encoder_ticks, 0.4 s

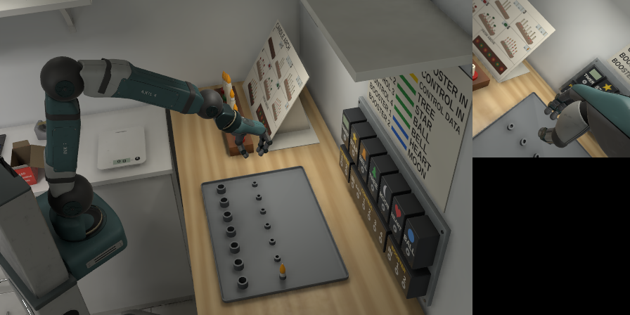R joints 25 6 116 20 0, 527 -200 169, 0 0 -100, 90 -43 0, 26, tips 15 27 124, 24 67 125, 6 67 125. Torso joints 568. Base. Camera -260 -1078 1131, 49 59 -64, 73 -68 -7
2331,2119,3369,2281,2053,26,15,27,124,24,67,125,6,67,125,568,0,0,2048

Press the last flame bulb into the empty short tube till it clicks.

2467,2128,3399,2242,2049,26,15,26,124,24,68,125,6,67,125,568,0,0,2048
